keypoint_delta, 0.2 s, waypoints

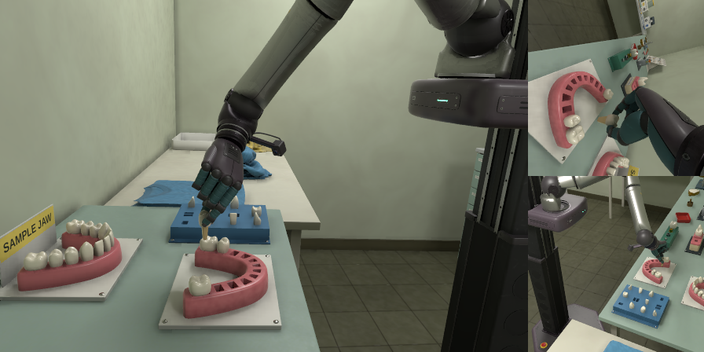R -92 230 607, -47 87 -14, 28 0 -96, 10, tips 15 29 124, 15 63 125, 7 44 63, -10 42 57, -22 41 51. Base. Camera 352, 1 24 97, 100 -4 0

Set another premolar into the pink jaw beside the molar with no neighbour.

R524501440505501481502501500t502516495i502484495m500500500r499500500l500500500 B500500500
